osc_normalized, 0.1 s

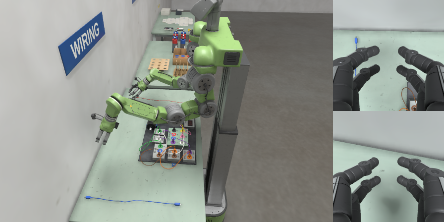R 579 -377 912, 74 20 -64, 25 -97 -1, 30, tips 18 -23 147, 18 23 147, -18 23 147, -18 -22 147. L 569 335 1087, 41 0 -91, 0 -100 0, 30, tips 18 23 147, 18 -23 147, -18 -23 147, -18 23 146. Base. Camera 159 1207 1925, 7 -80 -59, -100 -9 0

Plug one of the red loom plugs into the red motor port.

[-0.009, -0.131, -0.049, 0.014, -0.112, -0.112, 0.53, 0.000, 0.000, 0.000, 0.000, 0.000, 0.000, 0.000, 0.000, 0.000, 0.000, 0.000, 0.000, 0.000, 0.000, 0.000, 0.000, 0.000, 0.000, 0.53, 0.000, 0.000, 0.000, 0.000, 0.000, 0.000, 0.000, 0.000, 0.000, 0.000, 0.000, 0.000, 0.000, 0.000, 0.000]
